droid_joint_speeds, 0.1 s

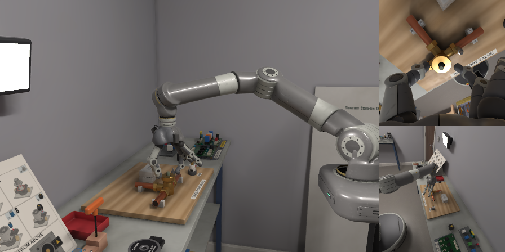R joints 41 61 73 78 152 -98 16, 702 -27 972, 0 0 -100, -72 -70 0, 58, tips 0 -42 175, 30 124 157, 0 40 178, -30 125 157. Torso joints 724. Base. Camera 443 1036 1379, 16 -96 -21, -99 -16 -1

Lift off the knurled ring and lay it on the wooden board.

[-0.17, -0.36, -0.56, 0.04, 0.33, 0.44, 1.66, 0.61, 0.000, 0.000, 0.000, 0.000, 0.000, 0.000, 0.000, 0.000, 0.000, 0.000, 0.000, 0.000, 0.000, 0.000, 0.000, 0.00]
